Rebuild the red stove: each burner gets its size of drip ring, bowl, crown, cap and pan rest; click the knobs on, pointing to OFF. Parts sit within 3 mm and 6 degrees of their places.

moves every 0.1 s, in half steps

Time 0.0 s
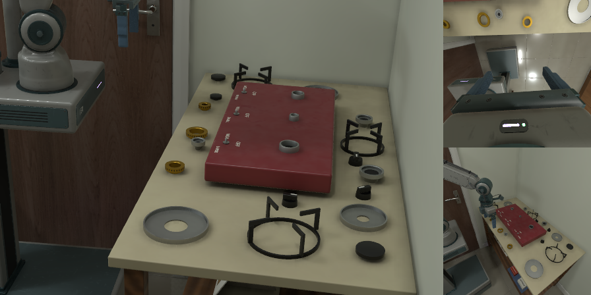C525 R451628664500600500491500400110e388546720

hold
B500500497
B500500491
B500500480
B500500469
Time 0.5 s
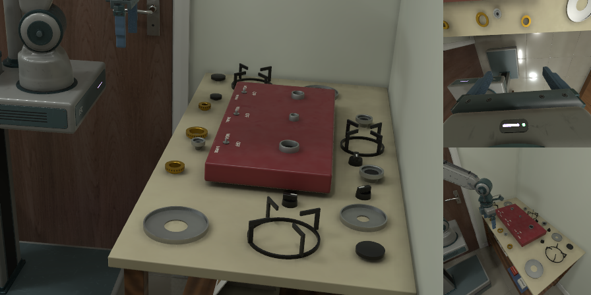C525 R450628662500600500489500401110e388546720

R499500498 B500500458
B500500450
B500500442
B500500435
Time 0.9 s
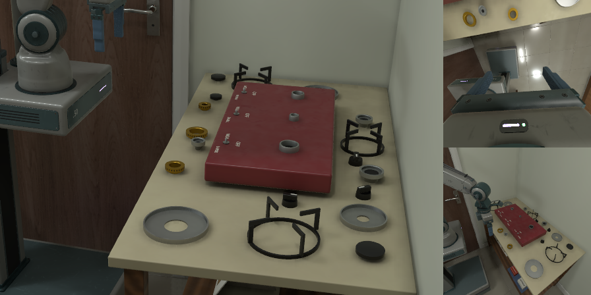C525 R440628652500600500476500403110e386546718

B500500429
R499500499 B500500423
B500500419
B500500415
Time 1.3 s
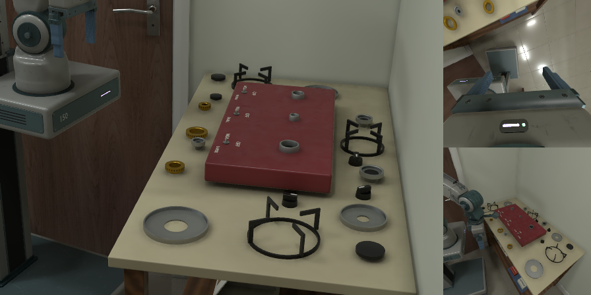C525 R422628639500600500456500410110e384546715

B500500414
B500500413
B500500414
B500500415
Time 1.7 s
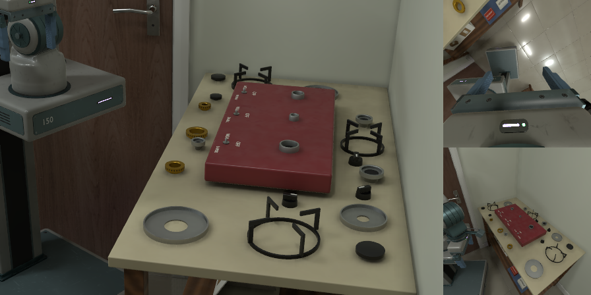C525 R398628629500600500435500424110e380546712

B500500419
B500500423
B500500429
B500500436
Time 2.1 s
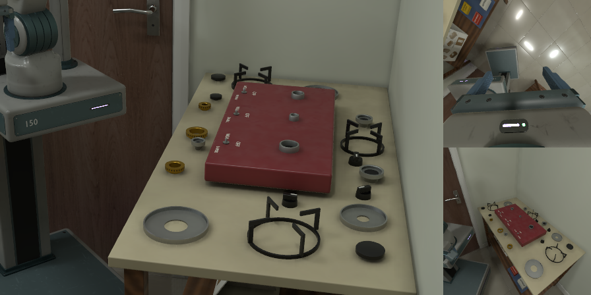C525 R376628626500600500420500440110e376546710

B500500444
B500500452
R502500500 B500500461
B500500471
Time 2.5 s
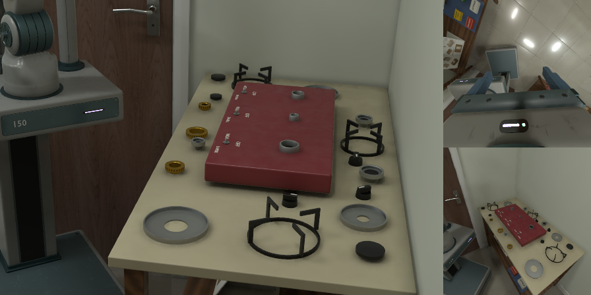C525 R362628626500600500413500451110e373546710

B500500481
hold
R502500500 B507500498
B520500501
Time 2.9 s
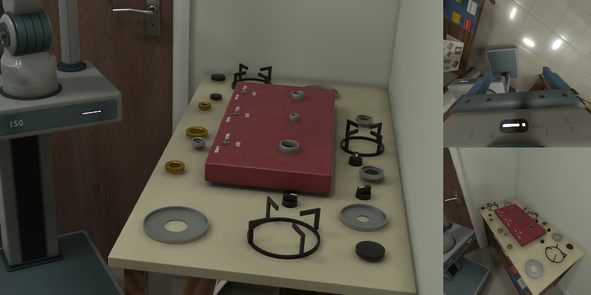C525 R358628626500600500411500455110e373546709

B537500501
B550500501
B557500500
B557500500
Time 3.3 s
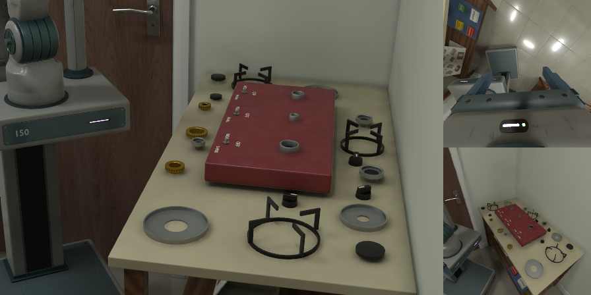C525 R366628609500600500411500455110e381546693

B551500500
B539500500
B523500500
B508500502
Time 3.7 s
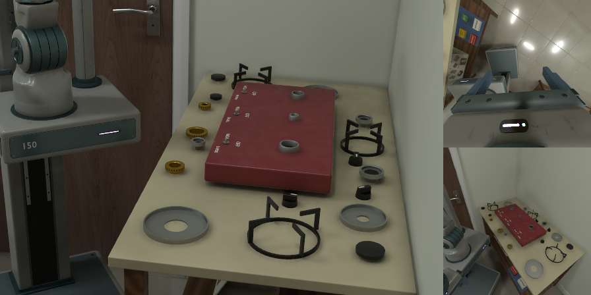C525 R374628594500600501411500455110e389546678

B501500508
B502500518
B506500530
B509500541
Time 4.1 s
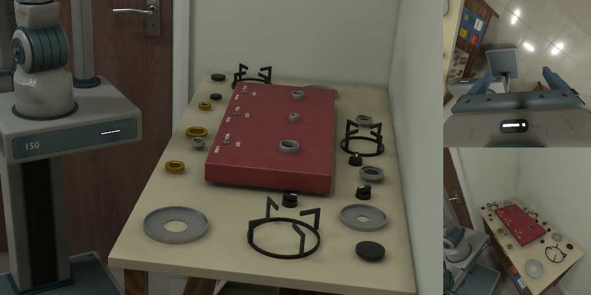C525 R378628593500600500413500451110e390546677

R502500500 B510500550
B512501558
R502500500 B514501565
B515501572
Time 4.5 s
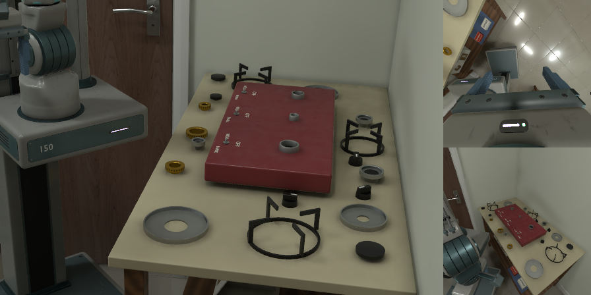C525 R395628589500600500420500440110e395546673

B516501577
B517501582
B517501585
R503500499 B517502586
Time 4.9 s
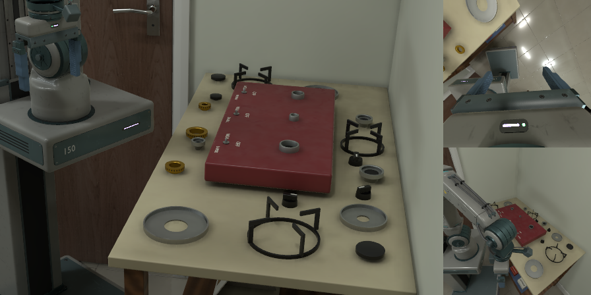C525 R425628588500600500438500422110e404546670

B518502587
B518502585
B517502581
B516501577
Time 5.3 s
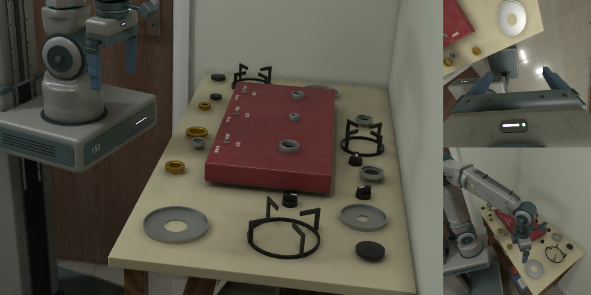C525 R455628594500600500458500409110e414546669

B515501572
B514501566
B512501559
R497500500 B510501550
